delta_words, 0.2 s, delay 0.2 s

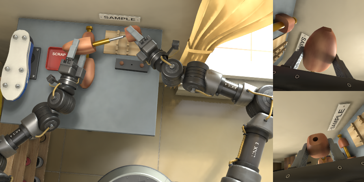R -1 1095 462, -62 23 75, 23 97 -10, 49. L -189 1136 426, 26 3 96, -23 -97 10, 70. Base. Camera 1286, 1 97 23, 100 -1 0

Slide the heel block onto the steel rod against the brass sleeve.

R left 16 down 3 near 3 close 9 L up 1 tipaway 0 close 10 B500500500
